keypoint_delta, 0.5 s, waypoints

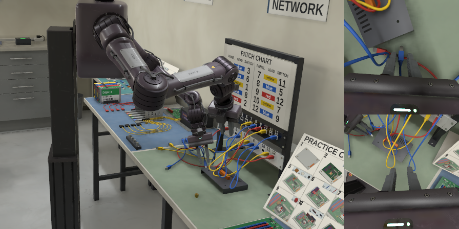R 226 522 1409, 21 91 37, 87 0 -49, 23. L 180 769 1682, 23 94 -24, -97 25 3, 23. Base. Camera 805, 1 31 95, 100 -4 0

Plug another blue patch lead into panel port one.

R500500500500500500500500500 L500503501501500500501500500 B500500500
